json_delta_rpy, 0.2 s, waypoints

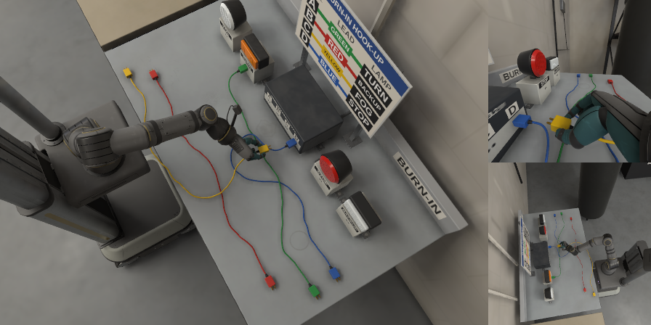R 516 -274 78, 70 -13 -70, -18 -98 0, 9, tips 14 24 104, 14 53 105, 5 37 53. Base. Camera 262 -629 1255, 15 28 -95, 87 -49 0

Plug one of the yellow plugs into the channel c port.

{"arm": {"position": {"x": 41.9, "y": 34.6, "z": -14.1}, "rotation": {"roll": 0.4, "pitch": -0.2, "yaw": 9.5}, "grip": 0.00, "thumb": {"thumb_x": 2.0, "thumb_y": 16.1, "thumb_z": -5.1}, "index": {"index_x": 2.1, "index_y": -15.9, "index_z": -6.0}, "middle": {"middle_x": 0.0, "middle_y": 0.0, "middle_z": -0.1}}}
